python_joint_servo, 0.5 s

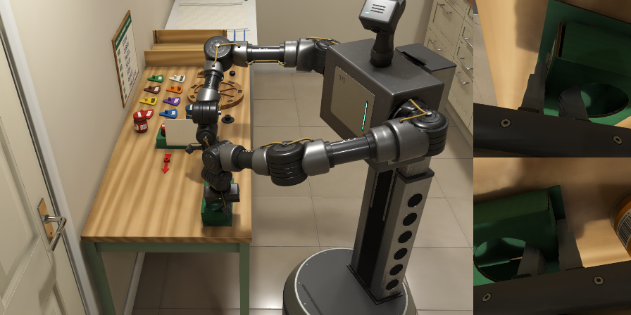R joints 93 30 -123 96 -60 9 -4, 486 -253 17, -16 5 -99, -37 -93 2, 13. L joints 83 -8 -107 55 -63 22 46, 523 -77 27, -23 -28 -93, 92 -38 -11, 14. Torso joints 737. Base. Camera 931 1098 1141, -29 -76 -59, -93 36 -1
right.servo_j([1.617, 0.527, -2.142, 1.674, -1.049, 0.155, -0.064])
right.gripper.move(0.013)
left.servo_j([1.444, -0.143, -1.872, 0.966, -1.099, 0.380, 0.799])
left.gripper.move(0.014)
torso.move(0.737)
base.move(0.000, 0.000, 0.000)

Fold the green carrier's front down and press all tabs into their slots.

right.servo_j([1.615, 0.524, -2.143, 1.663, -1.046, 0.158, -0.072])
right.gripper.move(0.010)
left.servo_j([1.406, -0.175, -1.910, 0.881, -1.078, 0.404, 0.760])
left.gripper.move(0.007)
